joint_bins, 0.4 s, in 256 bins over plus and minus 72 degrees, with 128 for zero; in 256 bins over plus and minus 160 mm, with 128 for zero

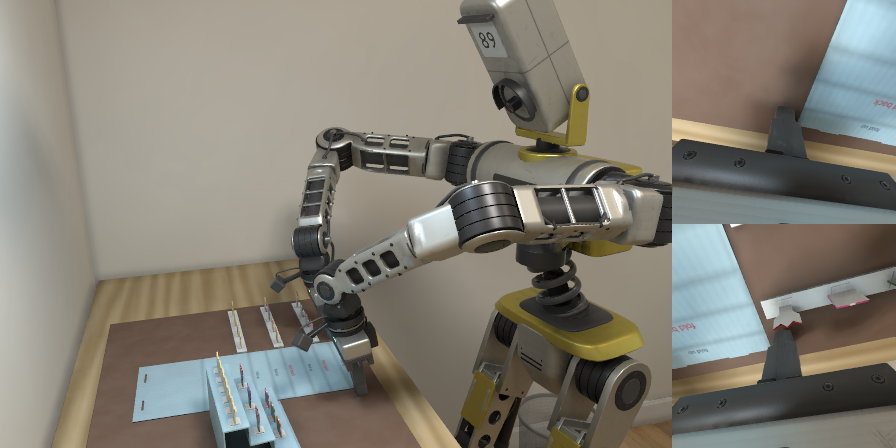R joints 98 46 -125 104 -80 65 63, 383 -218 22, -19 4 -98, -20 -98 0, 0. L joints 98 -1 -127 74 -59 64 49, 427 -4 22, -18 4 -98, -20 -98 0, 0. Torso joints 433. Base. Camera 856 816 605, -41 -86 -29, -90 43 -2

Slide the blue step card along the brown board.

128 124 129 128 129 129 131 0 128 125 129 126 129 129 130 0 128 128 128 128
